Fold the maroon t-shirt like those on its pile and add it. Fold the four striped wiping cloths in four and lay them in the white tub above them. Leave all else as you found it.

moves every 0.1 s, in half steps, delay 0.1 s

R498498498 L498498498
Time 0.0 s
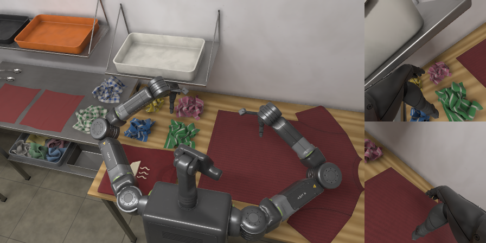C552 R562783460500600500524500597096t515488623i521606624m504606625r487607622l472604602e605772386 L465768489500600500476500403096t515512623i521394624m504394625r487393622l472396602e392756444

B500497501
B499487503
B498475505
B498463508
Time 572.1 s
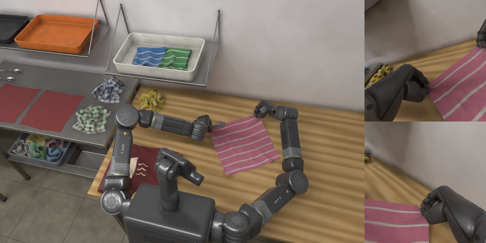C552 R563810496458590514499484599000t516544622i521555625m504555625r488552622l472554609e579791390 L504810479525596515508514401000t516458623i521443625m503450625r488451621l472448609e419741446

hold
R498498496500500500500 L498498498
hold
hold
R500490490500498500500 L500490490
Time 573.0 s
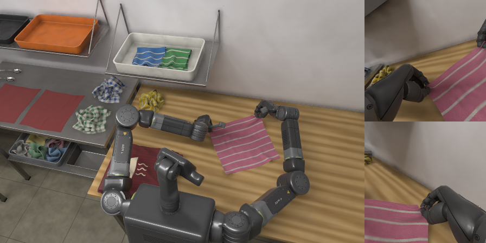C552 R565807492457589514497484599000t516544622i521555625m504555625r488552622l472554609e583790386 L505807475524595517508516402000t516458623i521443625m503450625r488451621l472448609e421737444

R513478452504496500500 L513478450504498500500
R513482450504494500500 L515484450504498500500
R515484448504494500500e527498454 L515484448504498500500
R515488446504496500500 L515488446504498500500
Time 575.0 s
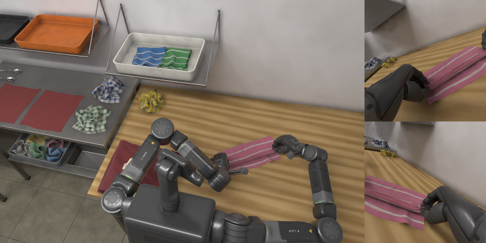C552 R579819447458589517480472594000t515544622i521555625m504555625r488552622l472554609e597793340 L520819430522593529514526405000t516458623i521443625m503450625r488451621l472448609e455760438

hold
R498498500
hold
hold
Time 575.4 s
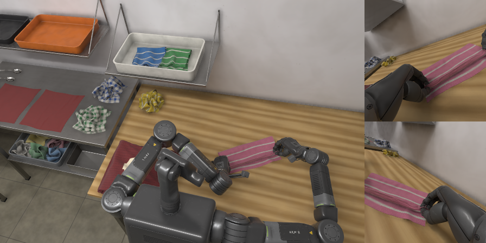C552 R580820446458589517479472594000t515544622i521555625m504555625r488552622l472554609e597793340 L521820429522593529514526404000t516458623i521443625m503450625r488451621l472448609e455761438

hold
R498496498498500498500 L498498498498502500500t501483493e498508502
R498496496496500498500t501508497i499493498m500498499r500502500l500502500 L498498496496502500500t501488496i500507498m501502499r500498500l500498500e494518506
R498496494496500498500t500498501i499500500m500503500r500506500l500506500 L496498494496504498500t500500499i500501500m501495500r500492500l499493500e492522508
R498498494494500500500t500491503i500504501m500504501r500508500l500508500 L498498494496504498500t499505501i500500501m501493500r500492500l500492500e492522508
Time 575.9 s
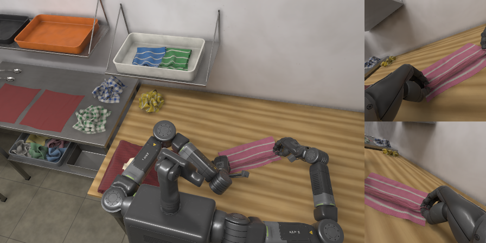C552 R580820446458590515479474594000t515543622i521556625m504555625r488553622l472554609e598792340 L521820428522594527513524404000t516458623i521443625m504449625r488450621l472447609e454764439

R500498492494500500500t500487502i500507500m500507500r500508500l500507500 L498498492496504500500t498512501i500494500m500488500r500489500l500490500e494522506
R500498490t500491502i500504501m500503501r500504500 L500496492494502500500t498508501i500497500m500494500r500496500l501496500e496522504
R500498490496500498500t500492500i500506500m500506500r500506500l500506500 L500498490494502500500t499509501i500493500m500493501r500493500l500493500
R500496490494500498500t500498500i500502500m500502500r500503500l501504500 L500498490496504498500t500503500i500498500m500498500r500497500l500497500
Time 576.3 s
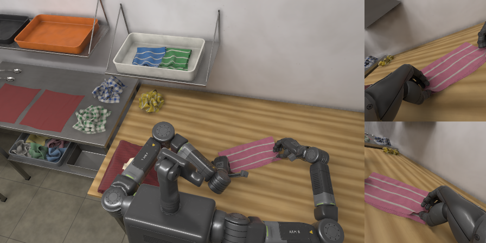C552 R580820444459590513479477595014t515532624i521561626m504561625r488561622l472562609e598791339 L521820427523595523511521403013t515467624i521439625m504439625r488439621l472438609e453768440

R500496490494500498500t500495500i500505500m500505500r500506500l501506500 L500498490496504498500t500506500i500494500m500495500r500494500l500493500
R500496490496500498500t500498500i500502500m500502500r500502500l500502500 L500498490496504500500t500502500i500499500m500499500r500498500l500498500
R500496490496500498500t500495500i500505500m500505500r500505500l500505500 L500498490494504500500t500505500i500495500m500495500r500495500l500495500
R500494490494500498500t500498500i500502500m500502500r500502500l500502500 L500498488494504500500t500502500i500498500m500498500r500498500l500498500
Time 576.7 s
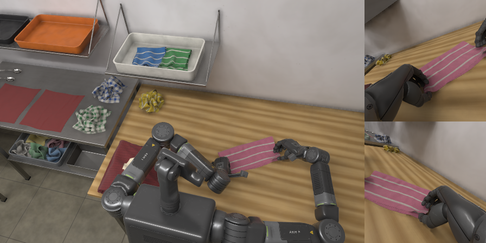C552 R581820442460591509479481596022t515528624i521565626m504566625r487566622l473568609e598790339 L522820425524595520509518402022t515472624i521435625m504435625r487434621l472432609e453768440

R500486488494506498500t500496500i500504500m500504500r500504500l500504500 L500490488494508500500t500504500i500495500m500495500r500495500l500495500
R500478486494514496500i500502500m500502500r500502500 L500478486494514500500i500498500m500498500r500498500l500498500
R500466484494524494500t500495500i500505500m500505500r500504500l500505500 L500466488494524498500t501505500i500495500m500495500r500495500l500495500
R498460486492530492500t500498500i500502500m500502500r500502500l500502500 L498460494492530498500t501502500i500498500m500498500r500498500l500498500
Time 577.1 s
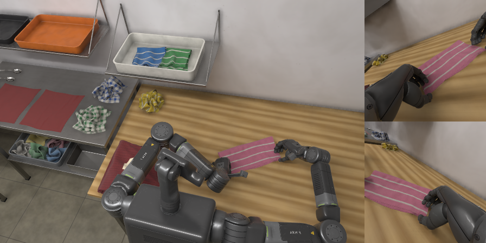C552 R582818440462592508484485598030t515524624i521569625m504570625r487570622l472572609e599787336 L522818422525596514502514401030t514476624i521431625m504431625r487430621l472428609e450767442

R496458492494532494500t500495500i500504500m500504500r500504500l500504500 L498460506492536498500t500505500i500495500m500495500r500496500l500495500
R492462498496532494500t500498500i500502500m500502500r500502500l500502500 L498464518496536498500t500502500i500498500m500498500r500498500l500498500
R488468502496532496500t500495500i500505500m500504500r500505500l500505500 L496468532498538498500t500505500i500496500m500496500r500496500l500496500
R486470504496530494500t500498500i500502500m500502500r500502500l500502500 L495468544498538498500t500502500i500498500m500498500e424486525
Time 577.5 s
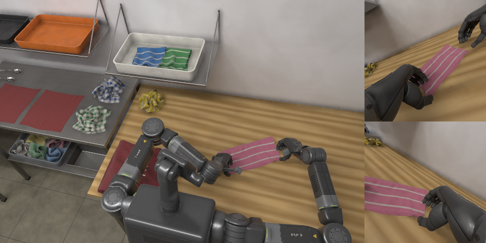C552 R581810439469594512505489599038t515520624i521573626m504574625r487574622l472576609e599782332 L522811424528596503478510403039t515480624i521426625m504426625r487426621l472424610e439764447

R480472506496530494500t500495500i500504500m500504500r500504500l500504500 L491470560498538498500t500505500i500496500m500496500r500496500l500496500e412490525
R476474508496530496500t500498500i500502500m500502500r500502500l500502500 L491474568498536496500t500502500i500498500m500498500r500498500l500498500e412498521
R476482508498526496500t500496500i500503500m500504500r500504500l500503500 L489482566498530496500t500504500i500497500m500497500r500497500l500497500
R482488508498520498500i500502500m500502500r500502500 L491488554498522498500t500502500
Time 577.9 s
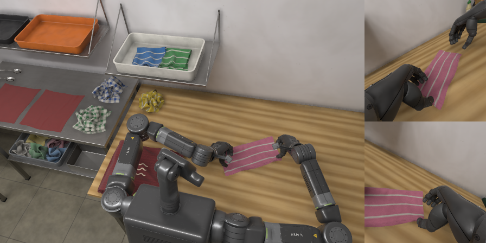C552 R578806440474595515525491596046t515516624i521577626m504577625r487578622l472580609e599782335 L521806435530595495455509411046t515484624i521423625m504423625r487422621l472420610e422763451

R488492504500510498500 L496494530500512500500
L498496510
R498498498
R498498498500500500500 L498498498500500498500
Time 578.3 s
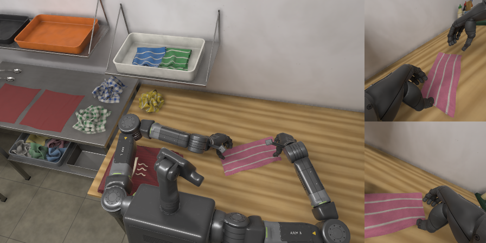C552 R576805441477596517531491595050t514514624i521579626m504579625r487579622l472581609e599782336 L521805441529595492448509415049t515485624i521421625m504421625r487421621l472418610e418763451

hold
L496498500
hold
hold
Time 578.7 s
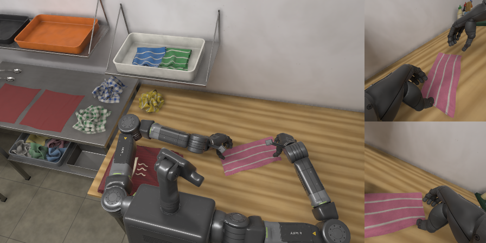C552 R576805441477596517531491595050t514514624i521579626m504579625r487579622l472581609e599783337 L520805441530595492448509415049t515485624i521421625m504421625r487421621l472418610e418764451

R486498496500508500500i500501500m500501500r500501500l500501500 L510498508500506500500t500501500i500499500m500499500r500499500
R474498492498516500500t501499500i500502500m500502500r500502500l500502500 L524498518500514500500t500502500i500498500m500498500r500498500l500498500
R458500485498526500500 L538500533498522500500
R450500483498532500500t500498500i500502500m500502500r500502500l500502500 L545502539496528498500t500502500i500498500m500498500r500498500l501498500
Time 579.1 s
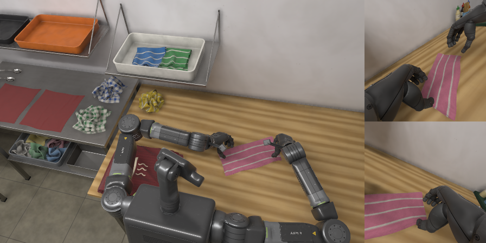C552 R573805440478596517538492592051t515514624i521580626m504580625r487581622l472583609e599783337 L524805443529595490443509418052t515486624i521420625m504420625r487419621l472417610e419765451

R446502481498536500500t500498500 L549504543496532498500
R448504483500538500500t500497500i500502500m500502500r500502500l500502500 L547506541496534498500t500502500i500498500m500498500r500498500l500498500
R452508485500538500500t500498500 L543506537498534498500e528514496
R456510487498538500500t500498500i500502500m500502500r500502500l500502500 L540508533498532496500t500502500i500498500m500498500r500498500l500498500e532518496
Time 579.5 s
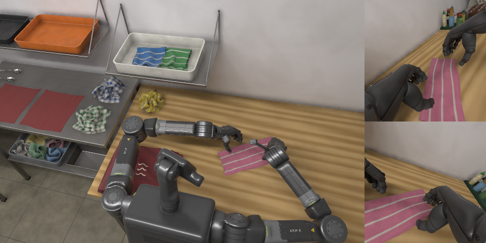C552 R564806437483596522560492580056t515511624i521582626m504582625r487583622l472585609e598787344 L533806451526595480426506433055t515488624i521418625m504418625r487417621l472415610e424768451

R460510489498538502500 L536510529498532496500e534522494
R462512489498536502500t500498500i500502500m500502500r500502500l501502500 L532512524496532498500t500502500i500498500m500498500r500498500l500499500
R466512492498536500500e481520566 L528512520498532498500
R470514492498538500500t500498500i500502500m500502500r500502500l500502500e481510566 L526514516498534498500t501502500i500498500m500498500r500498500l500498500
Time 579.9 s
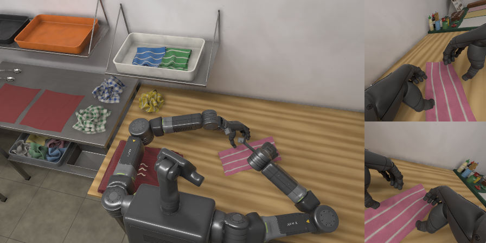C552 R557809435487596525578494562059t515510624i521584626m504584625r487584622l472587609e595792357 L540809457522594473413506450059t514490624i521416625m504416625r487416621l472413610e431773449

R474514494498538500500l500501500e483498562 L520516514498534496500
R480516496498536500500t500498500i500502500m500502500r500502500e489476554 L516518510498532498500t500502500i500498500m500498500r500498500
R486518498498532500500e495458544 L512518504498528498500t500502500e540518485
R490520500498526500500e500450532 L508520498498524498500e534506486
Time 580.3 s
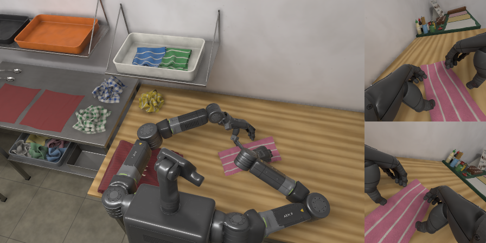C552 R553813435494596526591494541063t515508624i521586626m504586625r487586622l472589609e593789368 L545812460517593467405506470063t515492624i521414625m504414625r487414621l472411609e439778447

R494528502498516500500e500462516 L504526494e518502492
R496534504e502478504 L500532492e506502496
R496536502e502496498 L498536492e500508498
R498530502 L498530494500500500500
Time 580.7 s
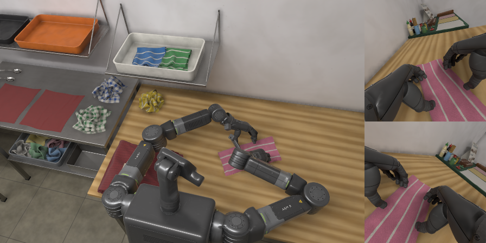C552 R552819435497597526595495532064t515507624i521586626m504587625r487587622l472589609e593784370 L546818458515592465403507478064t515493624i521414625m504413625r487413621l472411609e441779446

R498522500 L498522496
R498514500 L498516498
R498508498 L496508498
Rt500502500i500498500m500498500r500498500l500499500 L496508498t500498500i500502500m500502500r500502500
